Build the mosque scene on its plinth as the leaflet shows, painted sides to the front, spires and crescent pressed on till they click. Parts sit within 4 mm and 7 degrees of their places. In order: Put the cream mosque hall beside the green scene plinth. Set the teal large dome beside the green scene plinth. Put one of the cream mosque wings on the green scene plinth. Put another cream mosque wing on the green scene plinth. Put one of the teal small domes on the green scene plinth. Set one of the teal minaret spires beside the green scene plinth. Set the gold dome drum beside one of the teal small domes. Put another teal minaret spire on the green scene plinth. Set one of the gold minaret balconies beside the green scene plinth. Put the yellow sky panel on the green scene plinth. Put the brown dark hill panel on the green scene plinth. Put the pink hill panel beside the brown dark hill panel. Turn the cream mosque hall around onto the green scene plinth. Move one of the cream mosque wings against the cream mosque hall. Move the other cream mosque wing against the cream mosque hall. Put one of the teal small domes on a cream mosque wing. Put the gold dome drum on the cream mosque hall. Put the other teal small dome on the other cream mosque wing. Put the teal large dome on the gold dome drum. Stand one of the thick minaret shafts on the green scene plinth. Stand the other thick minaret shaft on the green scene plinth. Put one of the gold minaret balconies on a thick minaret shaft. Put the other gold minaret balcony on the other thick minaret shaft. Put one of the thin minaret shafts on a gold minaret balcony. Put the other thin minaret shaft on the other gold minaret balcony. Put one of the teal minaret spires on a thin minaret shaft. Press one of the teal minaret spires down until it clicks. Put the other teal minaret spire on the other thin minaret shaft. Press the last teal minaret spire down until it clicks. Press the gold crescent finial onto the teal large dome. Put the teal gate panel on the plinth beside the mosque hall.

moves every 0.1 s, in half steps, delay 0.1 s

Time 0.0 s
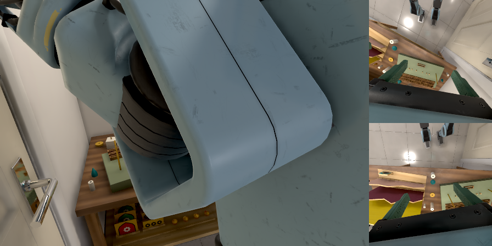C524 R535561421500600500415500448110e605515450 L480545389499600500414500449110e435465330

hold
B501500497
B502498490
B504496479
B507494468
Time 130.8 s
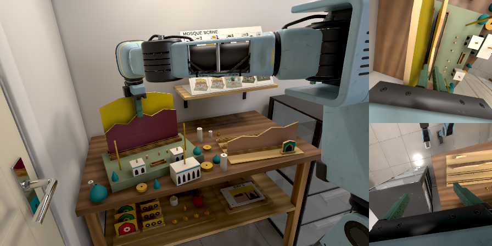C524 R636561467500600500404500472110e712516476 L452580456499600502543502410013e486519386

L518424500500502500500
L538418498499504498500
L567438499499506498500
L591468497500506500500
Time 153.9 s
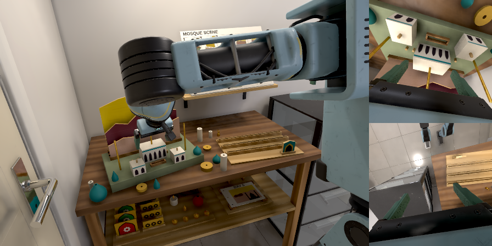C524 R636561467500600500404500472110e712515476 L465599435478588542413501451107e485518342

L514492497496466488500
L517498498496466488500
L519502497496466488500
L519504497495466487500
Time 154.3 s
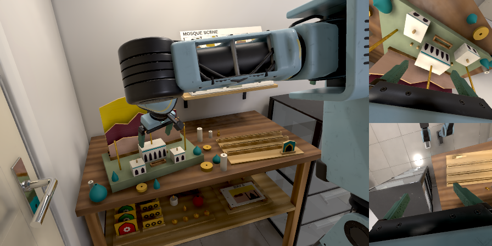C524 R636561467500600500404500472110e712515476 L468598434476591534428506431107e485518344

L517504498495466487500
L517504498496466488500
L519506497496466488500
L520506496496466488500
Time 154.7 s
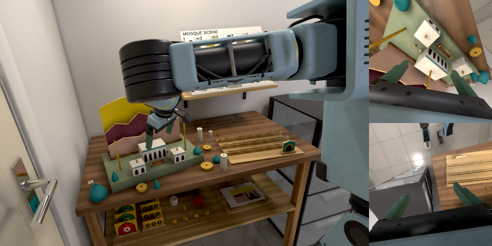C524 R636561467500600500404500472110e712515476 L472598434477594525449510415107e484519348

L519506497496466488500
L519506497495466487500
L519506497495466487500
L519506497496466488500
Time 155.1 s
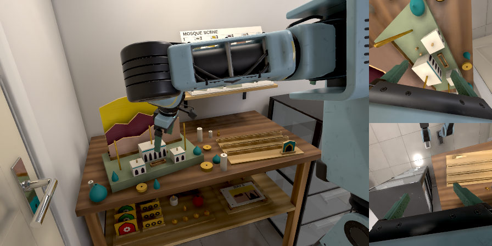C524 R636561467500600500404500472110e712515476 L476600433480597516474511404107e483520351

L519506497496466488460
L520506496495466487460
L521506498493466488464
L520506499494466489500
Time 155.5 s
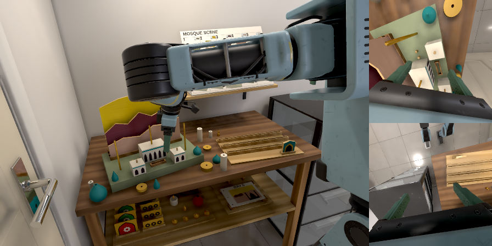C524 R636561467500600500404500472110e712515476 L481601432486599509500509400077e483521355

L520504499496466488500
L520504499496466488500
L519506497496466488500e499496512
L520506499496466488500
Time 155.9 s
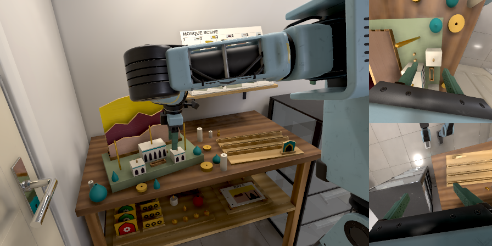C524 R636561467500600500404500472110e712515476 L485602432493600502526504404062e483521357

L518504500496470488500
L512504498498482492500
hold
L500500500500498500500
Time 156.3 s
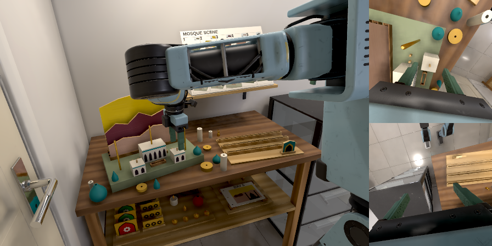C524 R636561467500600500404500472110e712515476 L488603432500600500543500410062e483521358

L500500500
hold
L500502500
L498520501500502500500
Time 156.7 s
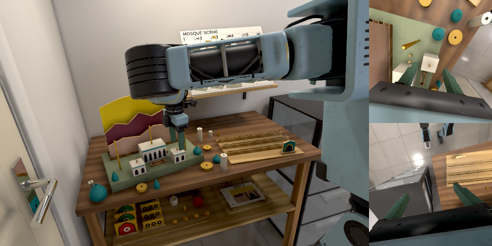C524 R636561467500600500404500472110e712515476 L488603432500600500544500410062e483521359

L496538502
L496540502
L498532501
L502520499
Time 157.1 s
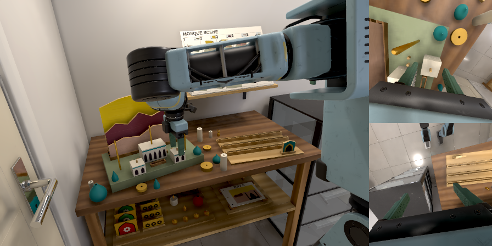C524 R636561467500600500404500472110e712515476 L488611432500600500543500410062e483524361

L499510498
L500504500
hold
hold
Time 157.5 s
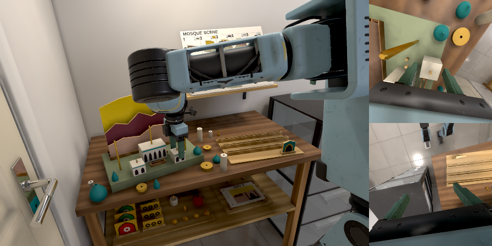C524 R636561467500600500404500472110e712515476 L488612432500600500543500410062e483524362

L500500500500500500460
L500500500500500500460
L500500500500500500460
L500500500500500500460
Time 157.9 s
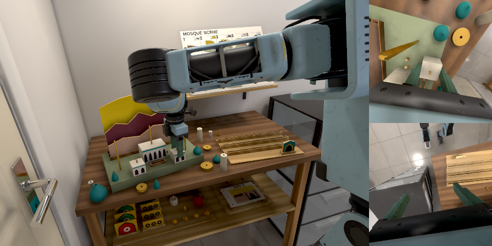C524 R636561467500600500404500472110e712515476 L488612432500600500543500410043e483524362

L500500500500500500490
L500500500500500500490
L500500500500500500490
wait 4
L493478513
L485458528
L476456549502500499500
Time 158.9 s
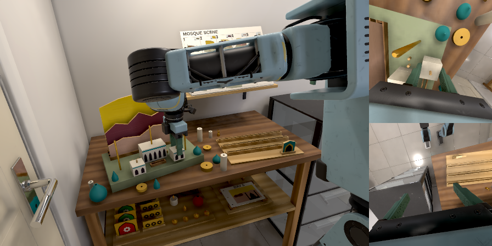C524 R636561467500600500404500472110e712515476 L487609434500600500543500410043e483524362

L470470563
L474494554
L483512536501500502500
L491514516
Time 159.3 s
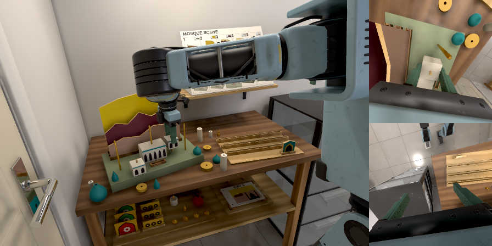C524 R636561467500600500404500472110e712515476 L481606446500600500543500410043e484525372

hold
hold
hold
hold
L497502499
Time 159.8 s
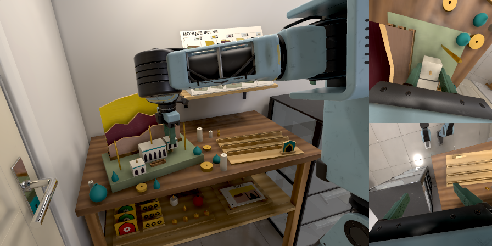C524 R636561467500600500404500472110e712515476 L481606446500600501543501410043e484525372

L495504496
L495504496
L494504497
L496506497
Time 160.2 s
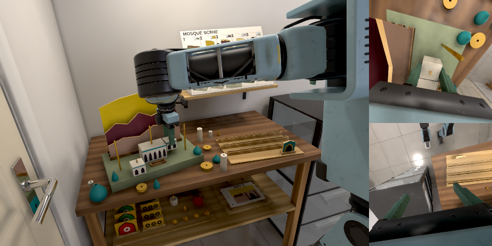C524 R636561467500600500404500472110e712515476 L480607445500600501543501410043e484525372

L499508498
L500508500
L500508500
L500510500
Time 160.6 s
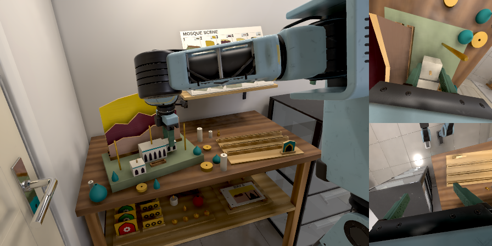C524 R636561467500600500404500472110e712515476 L480609445500600501543501410043e484526372

L500510500
L500510500e499496507
L500510500
L500510500
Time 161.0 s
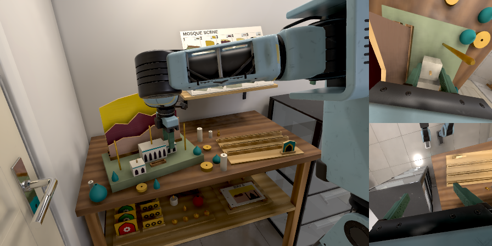C524 R636562467500600500404500472110e712516476 L479611445500600501543501410043e484526373

L500508500
L500506500
hold
hold
L500502500500500500512
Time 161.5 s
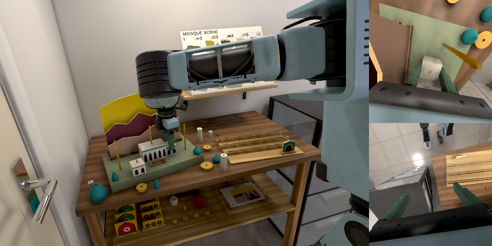C524 R636561467500600500404500472110e712515476 L479612445500600501543501410043e484526374

hold
hold
hold
L500484500
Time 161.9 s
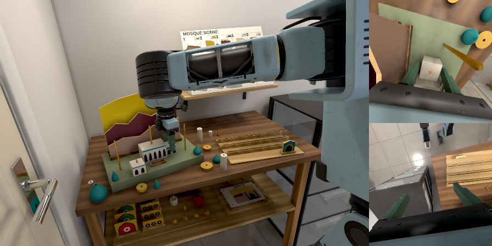C524 R636561467500600500404500472110e712516476 L479612445500600500543501410055e484526374

L500458500
L502432499
L503414496
L505408484
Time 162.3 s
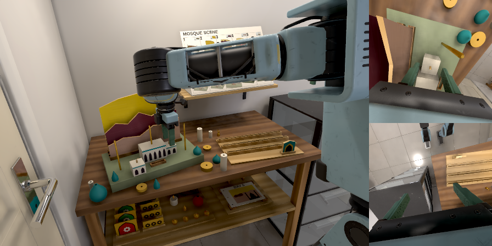C524 R636561467500600500404500472110e712515476 L480602445500600501543501410055e483522370

L509412466
L512436442
L510470420
L491504414
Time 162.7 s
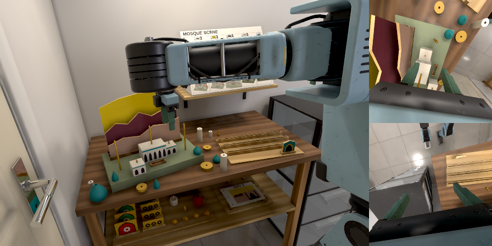C524 R636561467500600500404500472110e712516476 L482586436499600501543501410055e483518356

L461528426
L436544443
L421550458
L420548468499500498507
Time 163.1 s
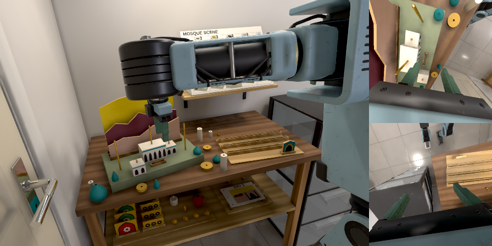C524 R636561467500600500404500472110e712516476 L472592421500600501543501410055e484518346

L422546473
L432540479
L446530483499500503500
L466518491
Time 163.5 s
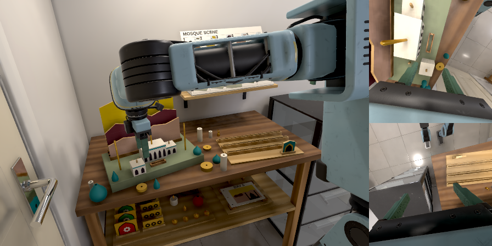C524 R636561467500600500404500472110e712516476 L456601416501600500543500410062e484519348

L485508497
hold
hold
L498520501500498500500
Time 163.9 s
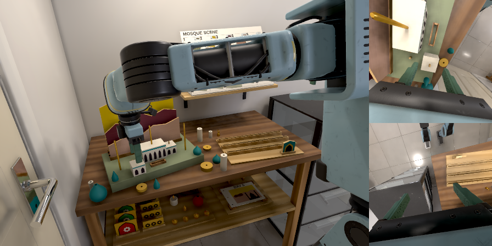C524 R636561467500600500404500472110e712515476 L453603415500600500543500410062e484520349

L496538502
L497540504
L499532503
L500520500
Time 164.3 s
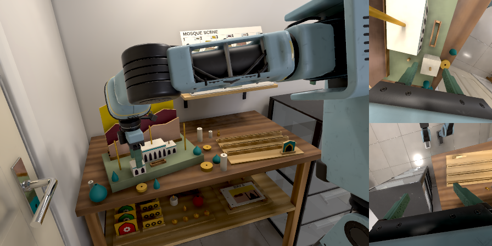C524 R636561467500600500404500472110e712516476 L453610415500600500544500410062e483522352

L502510499
hold
hold
L500500500500500500460
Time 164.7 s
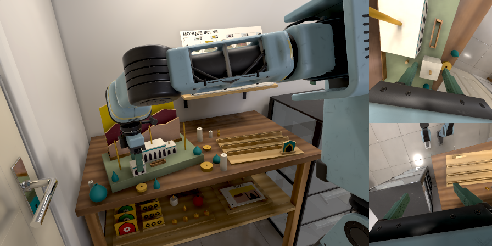C524 R636561467500600500404500472110e712515476 L453612415500600500544500410062e483522353

L500500500500500500460
L500500500500500500460
L500500500500500500460
L500500500500500500490
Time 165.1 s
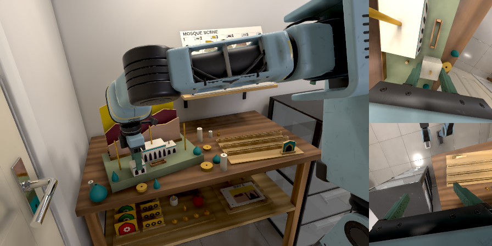C524 R636561467500600500404500472110e712516476 L453612415500600500544500410043e483522353

L500500500500500500490
L500500500500500500490
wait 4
L493478513
L485458528
L476458549e498496539
L470472563502500499500e497502563
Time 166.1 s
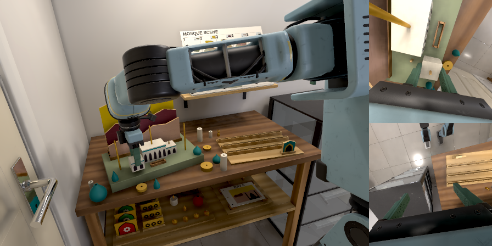C524 R636561467500600500404500472110e712515476 L451607419500600500544500410043e483522357

L473492557e500506561
L484514533
L491512516501500502500
hold
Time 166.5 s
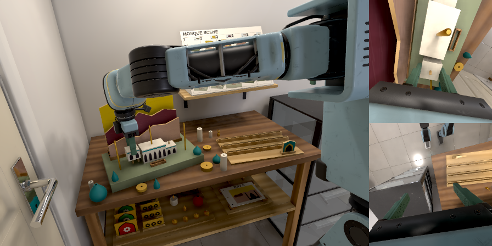C524 R636561467500600500404500472110e712515476 L446605429501600501544500410043e483523366

hold
hold
hold
L504500503
L506502503
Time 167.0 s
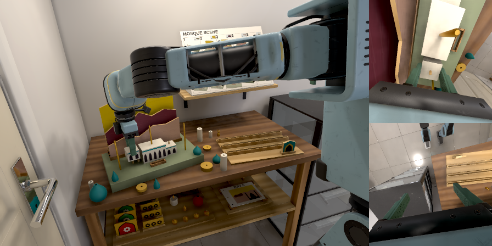C524 R636561467500600500404500472110e712515476 L446606429500600501544501410043e483523367

L506504503
L506504503
L505506502
L503506501
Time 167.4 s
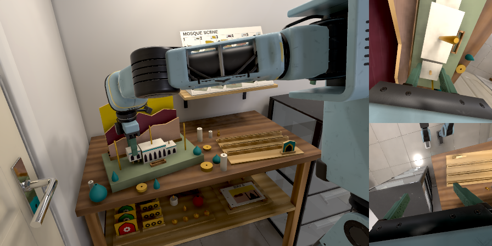C524 R636561467500600500404500472110e712515476 L447607430500600501544501410043e483524367

L500508500
L500508500
L500510500
L500510500
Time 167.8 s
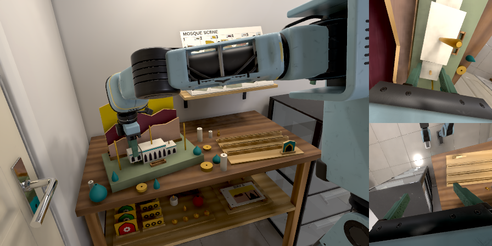C524 R636561467500600500404500472110e712515476 L447609430500600501544501410043e483524368

L500510500
L500510500
L500510500
L500510500
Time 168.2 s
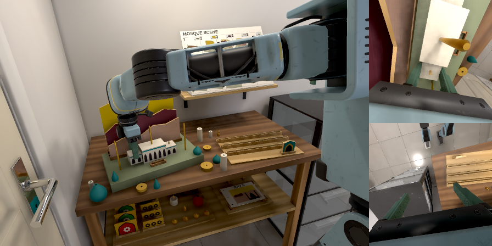C524 R636561467500600500404500472110e712515476 L447611430500600501544501410043e483525368

hold
L500502500
hold
hold
L500502500500500500512
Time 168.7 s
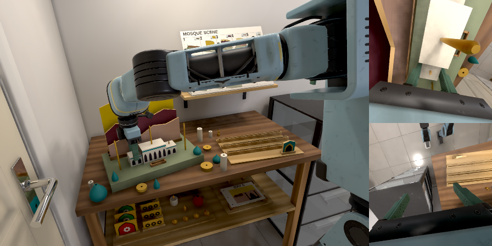C524 R636561467500600500404500472110e712515476 L447612430500600501544501410043e484525369

hold
L500500500
hold
L500484500
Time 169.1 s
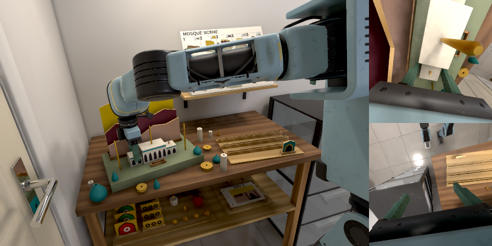C524 R636561467500600500404500472110e712515476 L447612430500600501544501410055e484525369

L500458500
L501432497500502500500
L502414495500504500500
L508412480500506500500
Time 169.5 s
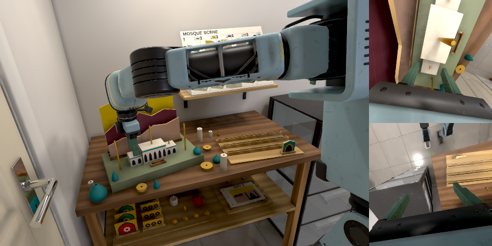C524 R636561467500600500404500472110e712515476 L448602430500600501543501410055e483521363

L513424457500508500500
L533452447499510498500
L562486454499508498500
L584508476500508500500
